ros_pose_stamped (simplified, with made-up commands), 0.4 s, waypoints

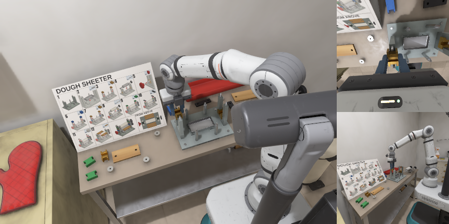R 437 218 920, 0 1 -100, 1 -100 -1, 27. Base. Camera -227 367 1697, 65 -11 -75, -28 -95 -10
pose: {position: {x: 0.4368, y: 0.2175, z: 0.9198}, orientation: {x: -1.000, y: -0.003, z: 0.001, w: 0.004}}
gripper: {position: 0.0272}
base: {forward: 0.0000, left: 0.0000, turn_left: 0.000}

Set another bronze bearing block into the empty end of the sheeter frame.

pose: {position: {x: 0.4362, y: 0.2178, z: 0.9064}, orientation: {x: -1.000, y: -0.003, z: 0.002, w: 0.004}}
gripper: {position: 0.0002}
